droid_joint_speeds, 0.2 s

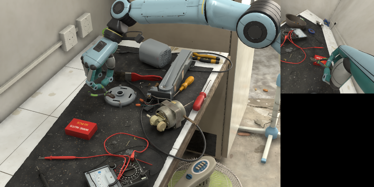R joints -41 36 19 44 44 70 -83, 786 656 123, -5 11 -99, -37 92 12, 0, tips 21 44 128, 23 65 131, 8 54 75, -12 51 67, -26 50 60. Camera -266 855 838, 78 -25 -58, -35 -94 -6

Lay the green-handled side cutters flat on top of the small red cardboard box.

[-0.16, 0.66, -0.13, -0.92, -0.04, 0.47, 0.06, 1.00, 0.000, 0.000, 0.000, 0.000, 0.000, 0.000, 0.000, 0.000, 0.000, 0.000, 0.000, 0.000, 0.000, 0.000, 0.000]
